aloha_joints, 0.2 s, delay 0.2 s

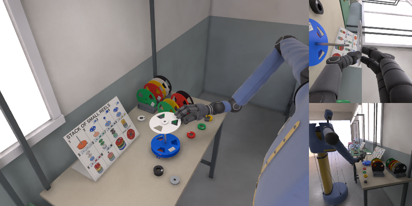R joints 71 75 -127 116 44 20 63, 643 -295 223, 63 78 4, -3 -3 100, 0, tips 0 -9 176, 15 9 178, -15 10 178. Torso joints 839. Base. Camera 208 611 1040, 45 -68 -58, -85 -52 -4
[1.231, 1.318, -2.222, 2.021, 0.771, 0.356, 1.091, 0.00, 0.000, -0.009, 0.176, 0.015, 0.009, 0.178, -0.015, 0.010, 0.178, 0.839, 0.000, 0.000, 0.000]

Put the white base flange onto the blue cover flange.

[1.109, 1.273, -2.149, 1.974, 0.838, 0.371, 1.088, 0.00, 0.000, 0.019, 0.160, 0.015, -0.014, 0.166, -0.015, -0.013, 0.166, 0.840, 0.000, 0.000, 0.001]
